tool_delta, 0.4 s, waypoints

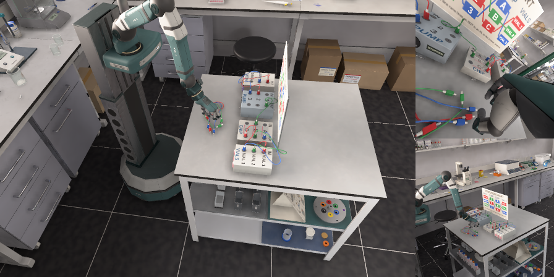R -34 1084 1063, 0 100 0, 82 0 -57, 14, tips 17 26 107, 17 67 108, 6 44 75. Base. Camera 1173, -4 76 65, 100 5 0

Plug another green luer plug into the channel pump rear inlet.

R537508495498491479500t500500500i500500500m500500500 B500500500
